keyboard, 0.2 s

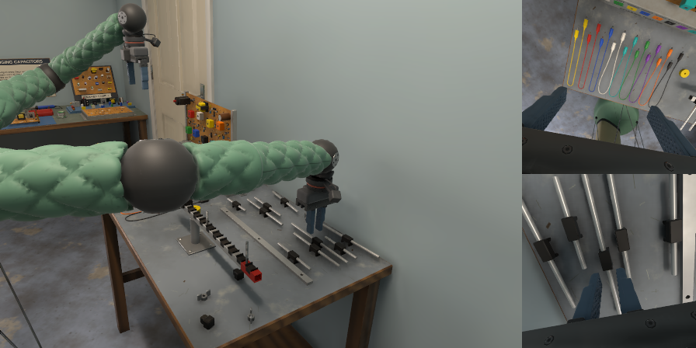R 164 523 908, 0 100 0, -83 0 -55, 21. L -417 208 1316, 0 100 0, 61 0 -79, 110. Camera 577, 1 38 93, 100 -3 0

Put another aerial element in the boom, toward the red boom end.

R> f13 w1
